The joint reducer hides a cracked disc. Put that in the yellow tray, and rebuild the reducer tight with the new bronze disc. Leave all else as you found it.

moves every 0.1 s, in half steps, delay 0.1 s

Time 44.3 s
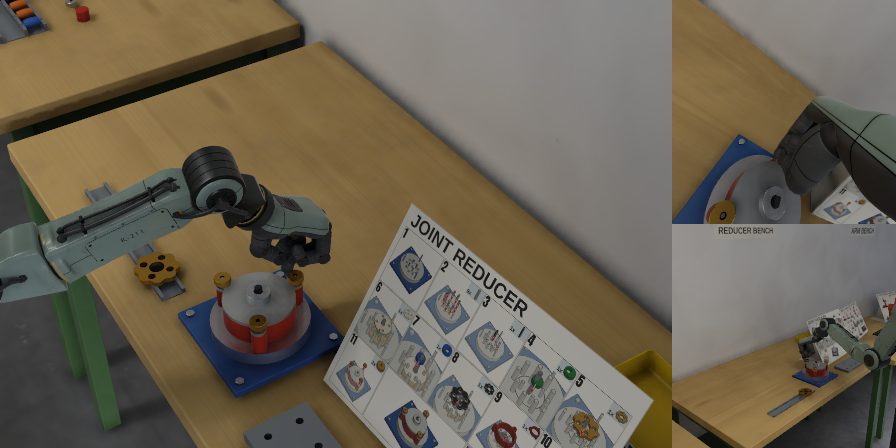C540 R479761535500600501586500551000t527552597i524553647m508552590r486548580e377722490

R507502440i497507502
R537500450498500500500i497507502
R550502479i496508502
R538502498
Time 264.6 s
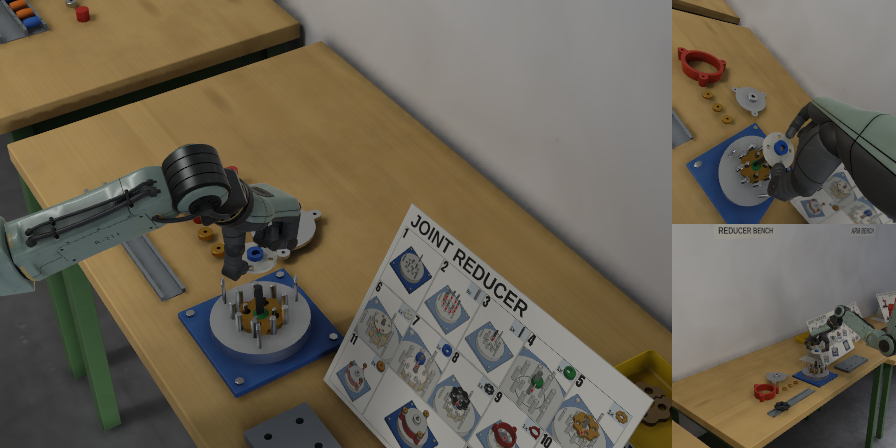C540 R469747523499600500562501579032t521522633i521590635m508554576r486552568e373705475

R500542500
R500534500
R500524500
R500516500
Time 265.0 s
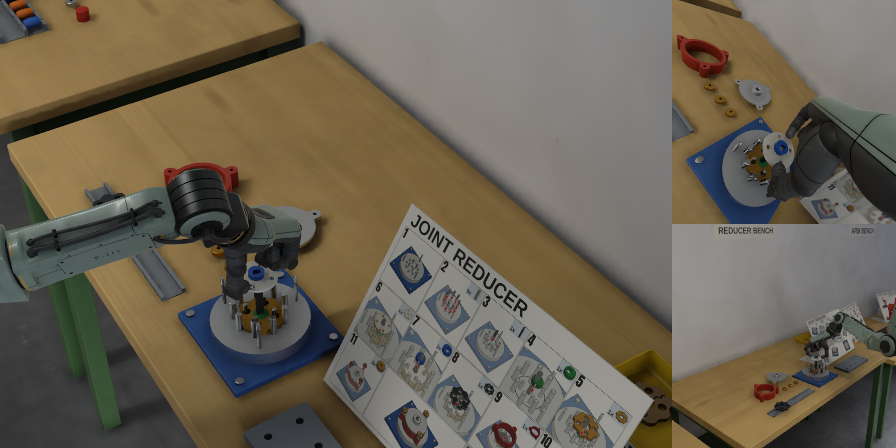C540 R469756523499600500562501579032t521522633i521590635m508554576r486552568e372705475

R500510500
hold
hold
hold
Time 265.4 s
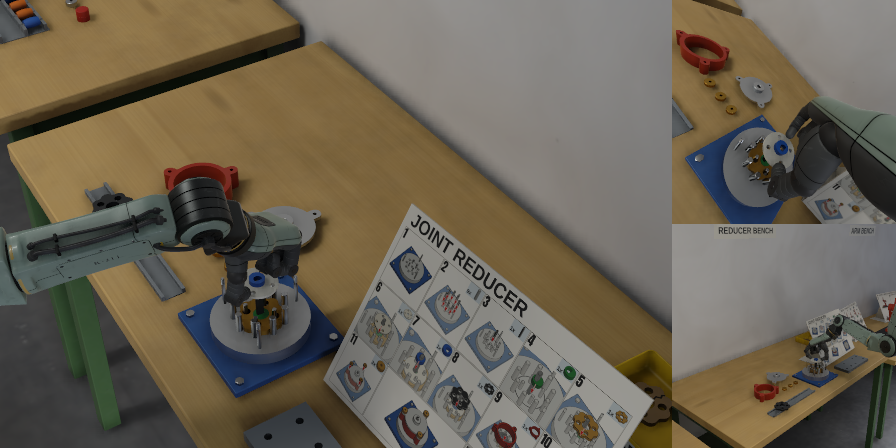C540 R469759523500600500562500579032t521522633i521590635m508554576r486552568e371705475

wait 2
R500502500
R500504498
R500504498
R500504500
R498504500
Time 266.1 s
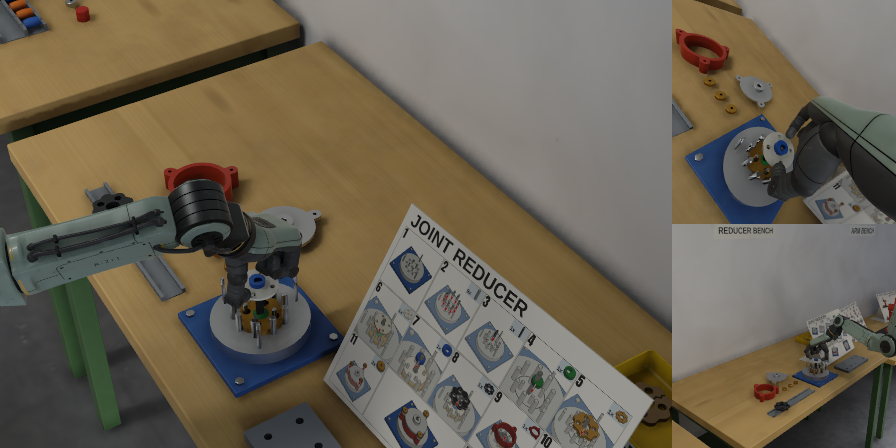C540 R469760523500600500562500579032t521522633i521590635m508554576r486552568e371705475

R498504500
R500504500
R500504500
R500504500
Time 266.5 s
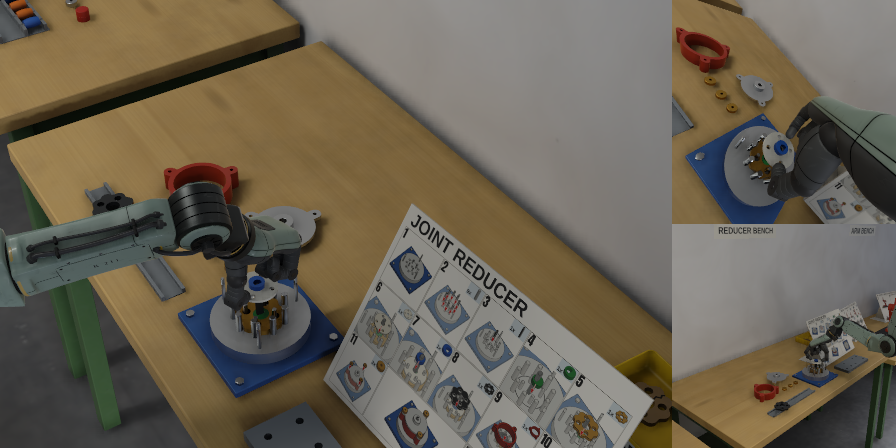C540 R469761523500600500562501579032t521522633i521590635m508554576r486552568e371705475

R500504500
R500504500
hold
hold
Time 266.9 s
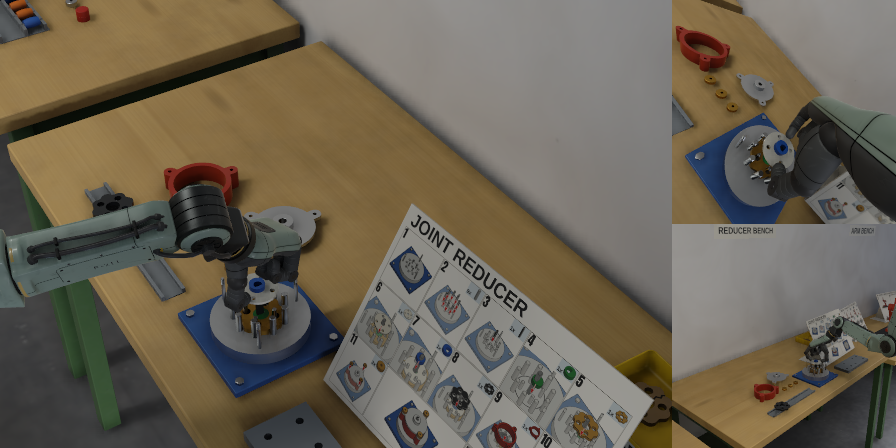C540 R469762523500600500562501579032t521522633i521590635m508554576r486552568e371705475

hold
R500504500
R500510498
R500514498
R500518498t499505498i501496499
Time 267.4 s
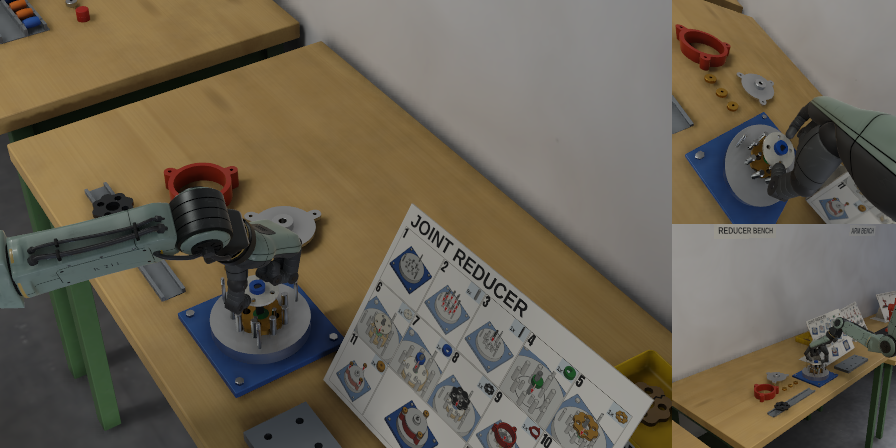C540 R469763522500600500562501579032t521522633i521590635m508554576r486552568e371705475

R500520500
R500518500
R500516500
R500516500
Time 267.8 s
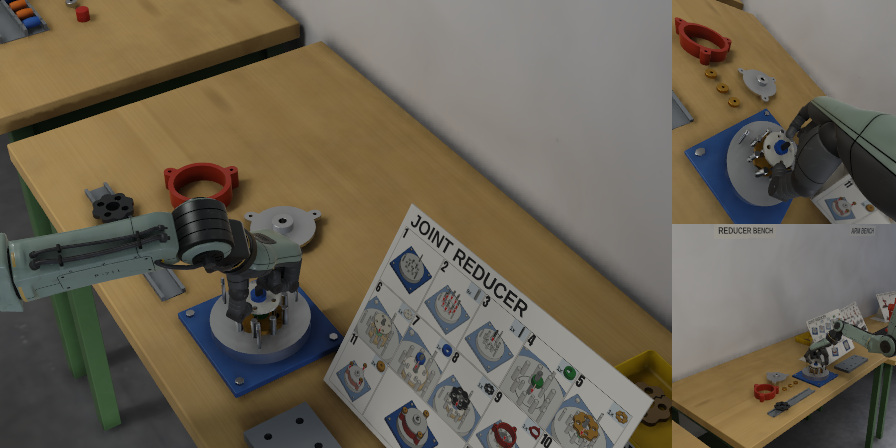C540 R469767522499600500562501579032t520522633i521591635m508554576r486552568e371705475

R502512500
R500510500
R500508500
R500508500
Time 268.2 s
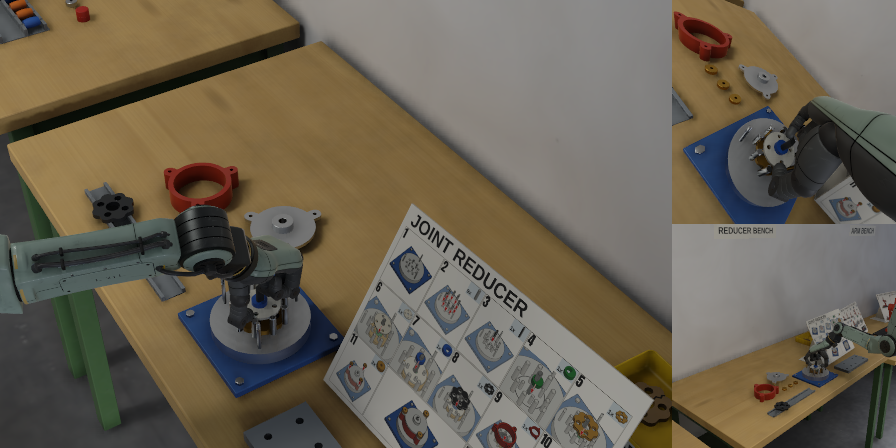C540 R469770522500600500562501579032t520522633i521591635m508554576r486552568e372705475

R500510500
R500512500
R500510500
R500510500
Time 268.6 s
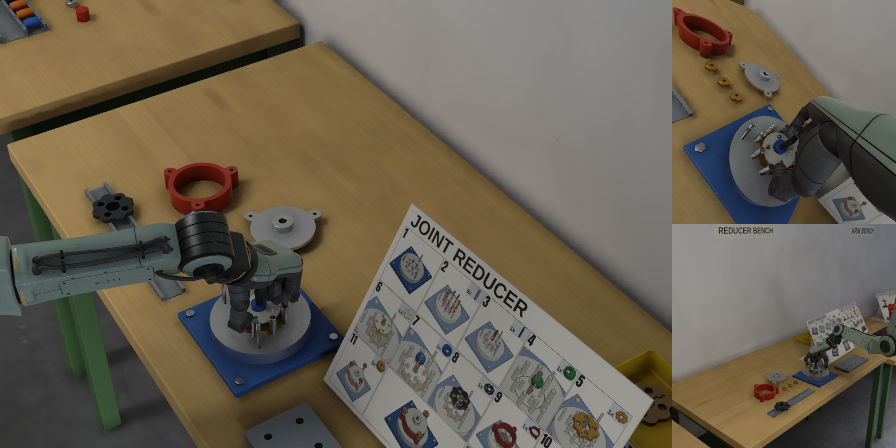C540 R469772522500600500562500579032t520522632i521591635m508554576r486552568e372705475

hold
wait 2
Rt500502499i500498499
Rt500501500i500499500
Rt500499501i500501501
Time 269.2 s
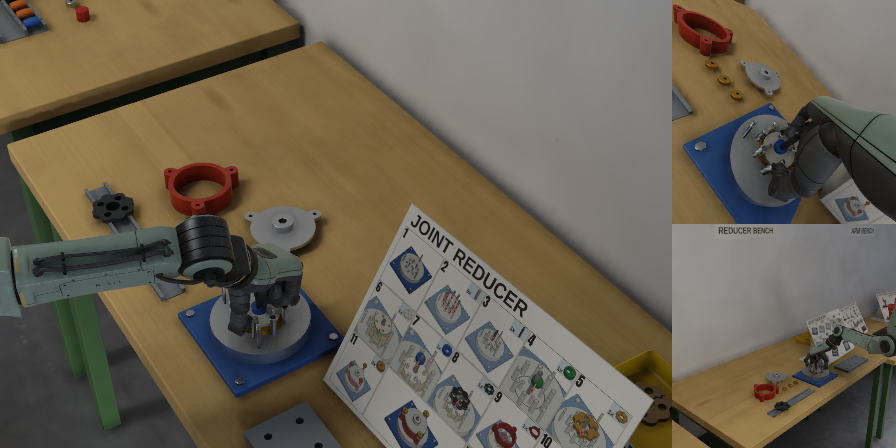C540 R469773522500600500562500579032t520522632i521591634m508554576r486552568e372705475

Rt499499502i500501502
Rt498499502i499501502
Rt498499502i500501502
hold
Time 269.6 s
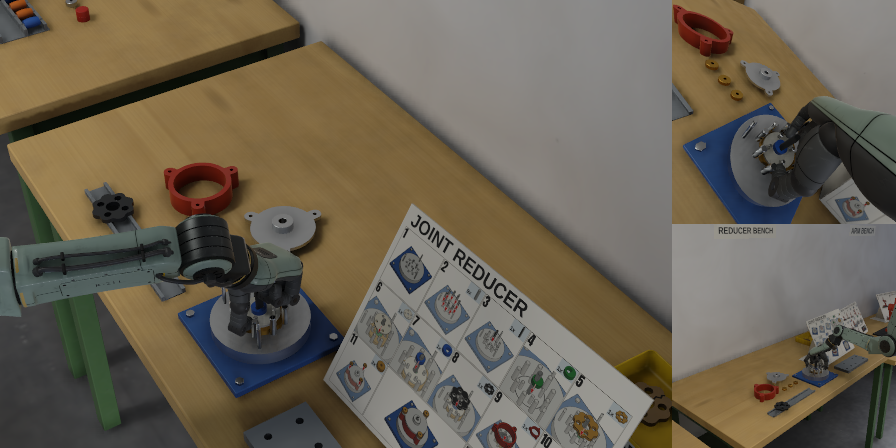C540 R469773522500600500562500579033t519521634i521592636m508554576r486552568e372705475

hold
R500490500t498499503i499503505
R500476500t499498503
R500452500t499498503
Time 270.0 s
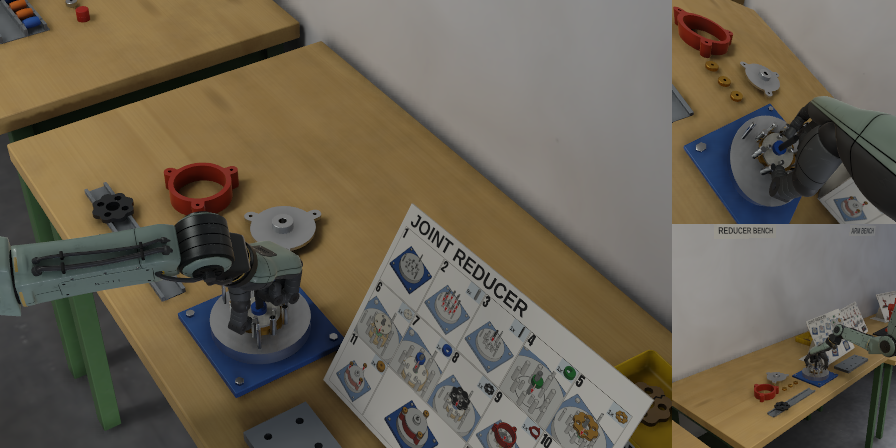C540 R469772522500600500562500579036t518519637i520595640m508554576r486552568e372705475

R500432500t499498502i500499499
R500426502t500499501m500499502r500499502
R497432505t501499500i500500499m500499507r500498506
R483454518500496502500t502500499m500498509r500499506
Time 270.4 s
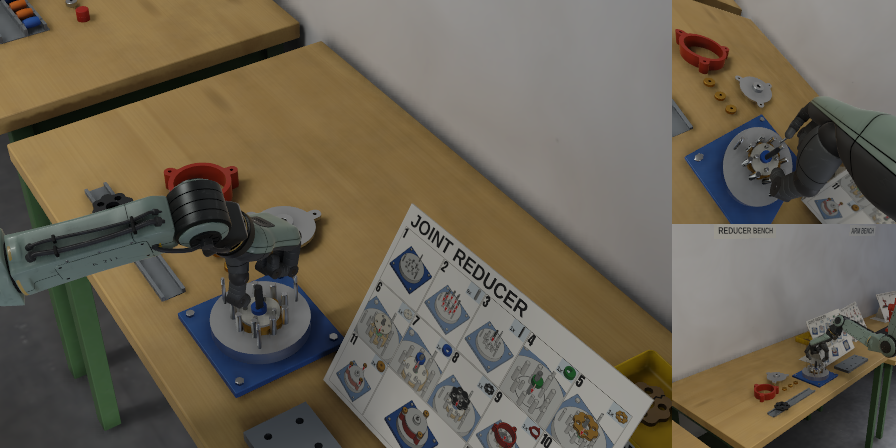C540 R469757523500600500562500579037t518517639i520594640m508553577r487551569e371705475

R467478535500494502500i500501500m500499509r500499507
R445494555500492500500t501500500m499500506r500499506
R428498573500490500500m499501504
R417500585500488500500t500499500i500501500r500499502
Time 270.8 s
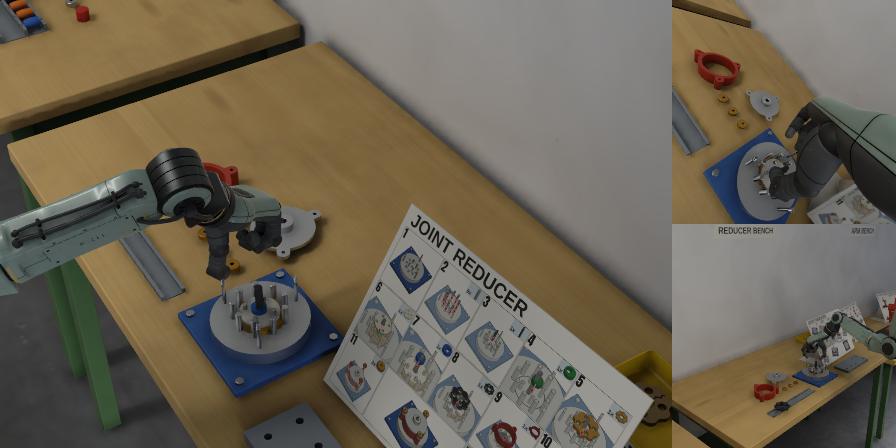C540 R460753532500600499558500582037t520517639i520595640m508552588r487549578e367706476

R412500591500488500500m500500501
R411500593502488500500r500500501
R411500595502486500500
R409502595501486502500
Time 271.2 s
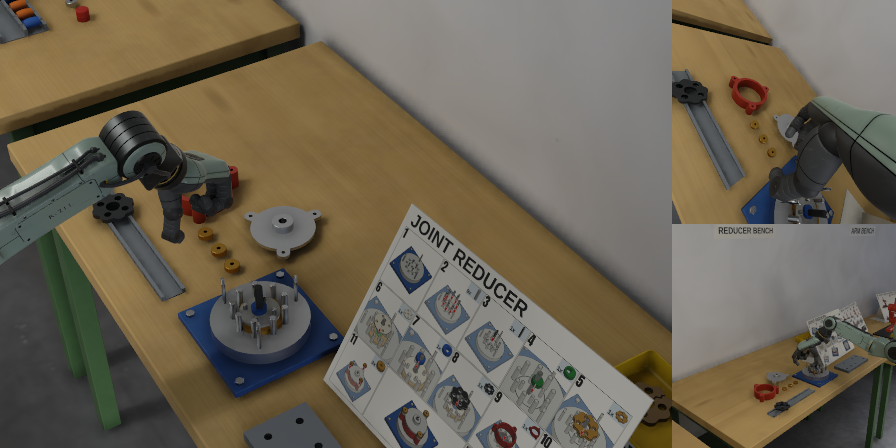C540 R440752553501600499550501587038t520516639i520596640m508552589r487548579e360707476

R407500594501486502500
R409500595502486500500
R411502593502486500500
R412508592501488502500
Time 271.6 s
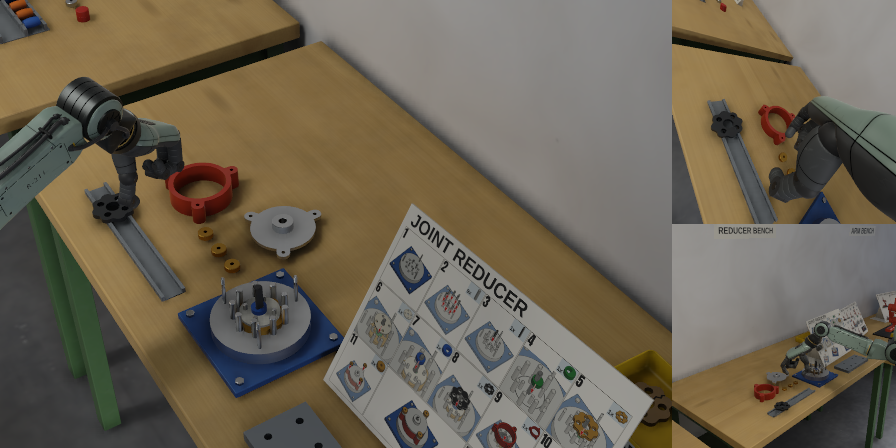C540 R420753574501600498541501591039t520516639i520596640m508552589r487549580e358707478

R417518587501488502500
R435540571502490500500
R455560551504492501500
R472570528
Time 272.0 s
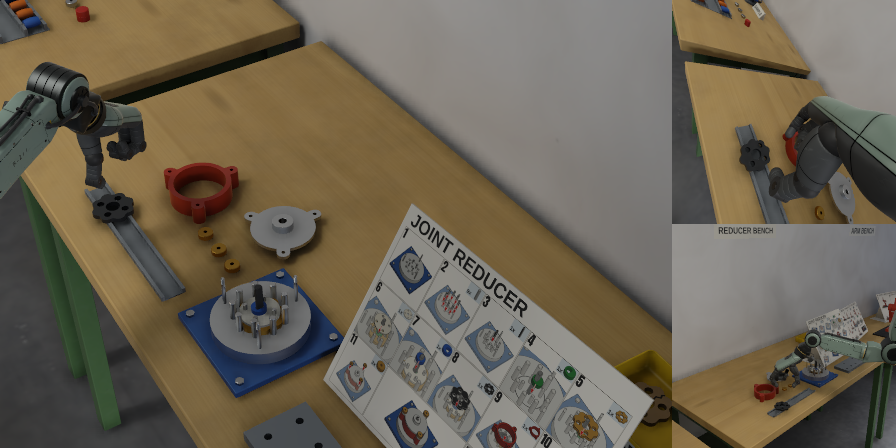C540 R403759591501600498533501594039t520516639i520596640m508552589r487549580e359706485

R486570513
R497554503502500500500
R502534500
R502516500
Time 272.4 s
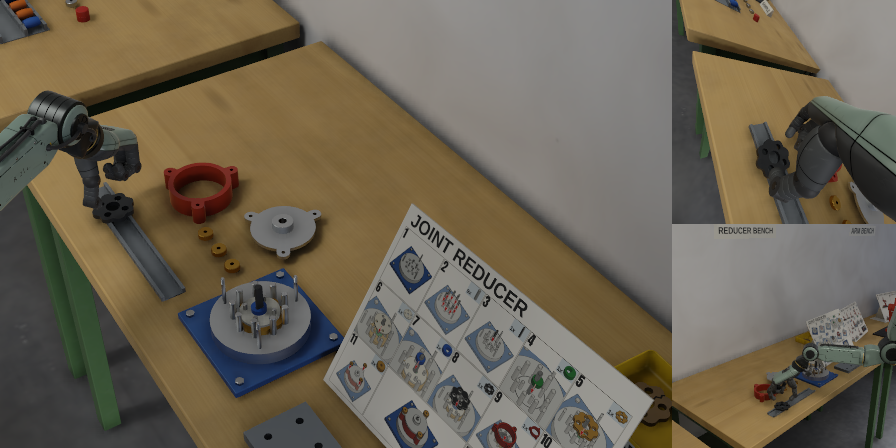C540 R400772594500600499532501595039t520516639i520596640m508552589r487549580e359706487

hold
R500500498
hold
hold
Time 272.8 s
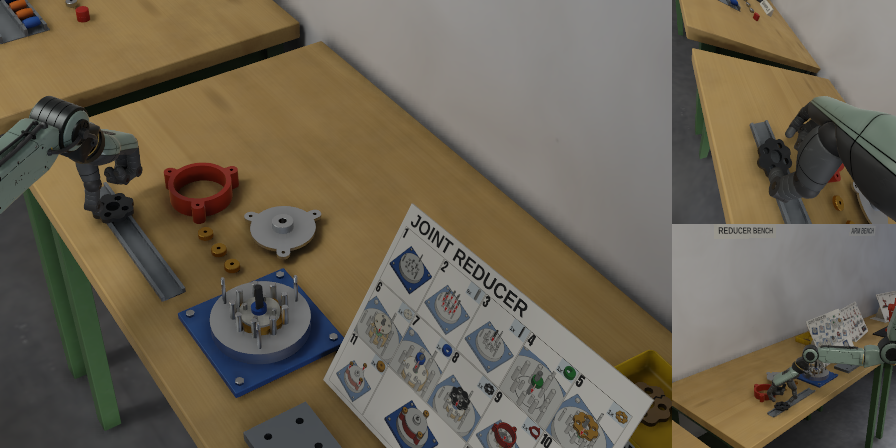C540 R400774594500600499532501595039t520516639i520596640m508552589r487549580e359706487

hold
hold
R500506500500502500500
R500514500
R502520500500502500500
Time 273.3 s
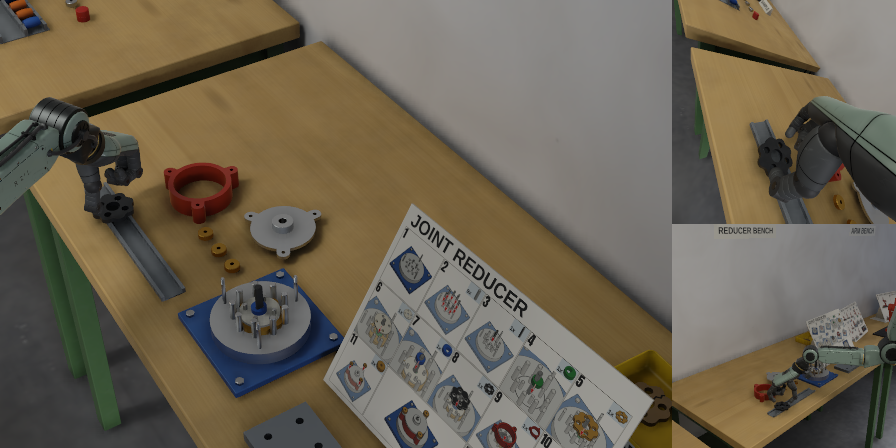C540 R400775594500600499533501595039t520516639i520596640m508552589r487549580e359706487

R502522500
R500522500
R498518500
hold
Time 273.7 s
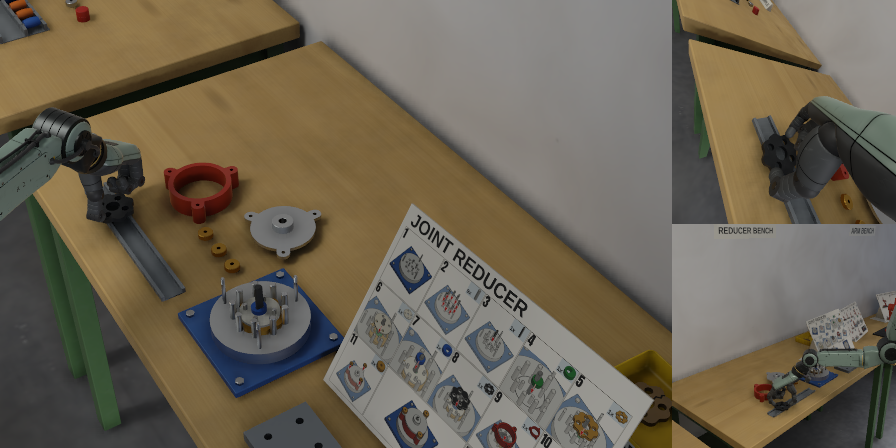C540 R401779594500600500533500594038t520516639i520595640m508552589r487549580e359706488

R499506498
Rt501502497i500498497
Rt500505499i500495499
Rt501514498i502486498m500500497r500500497
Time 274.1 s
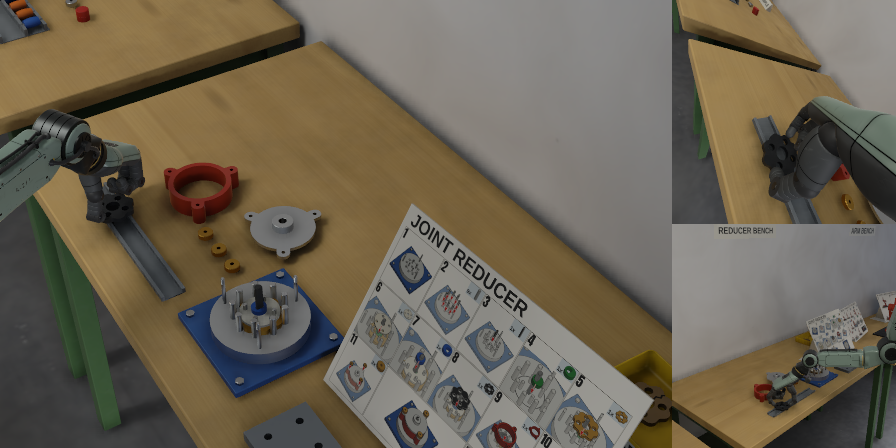C540 R401779594500600500533500594038t520517637i520595638m508552589r487549580e359705488

Rt502521496i503480496m500500496r500500496
Rm500500496
Rm500500496r500500497
R499506498m501500496r500500497
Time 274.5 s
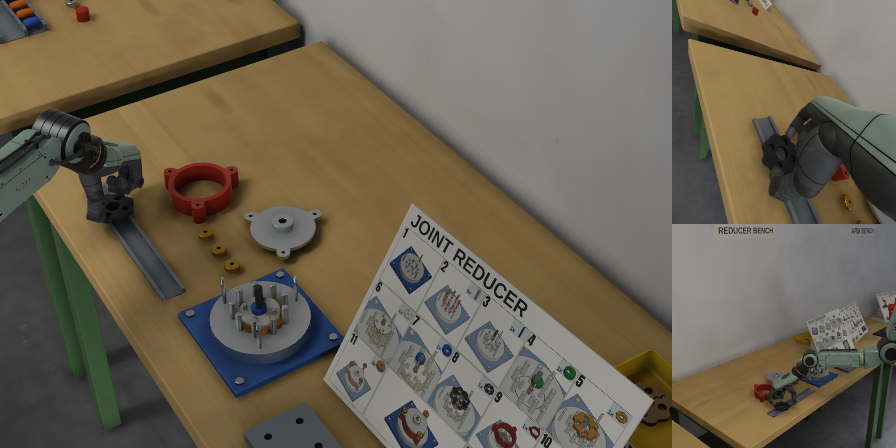C540 R401779594500600500533500594037t520517638i520595639m508553585r487549576e360706488

Rt502520496m501500496r500500497
Rm500500496r500501497
Rm500500496r500501497
R499502498
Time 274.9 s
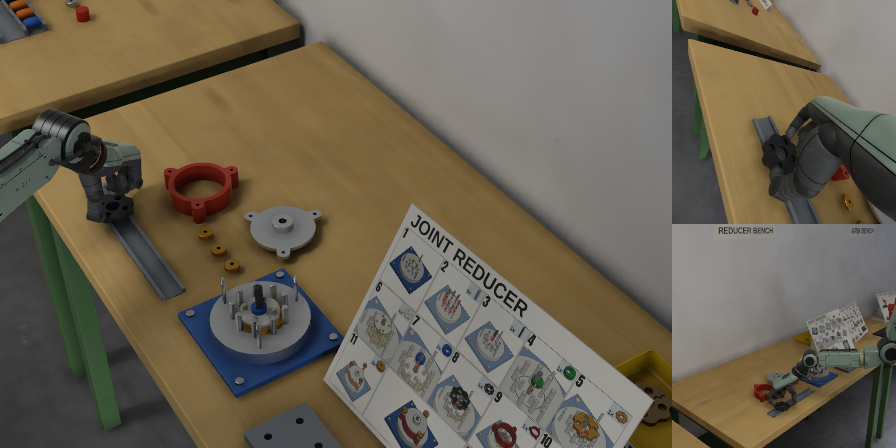C540 R401779594500600500533500594037t520517638i520595639m508553579r487549572e359706488

R499496498i503481496m500501497r500501497
R500488498
R500482500
R500486500t502521495i502480495r500501498
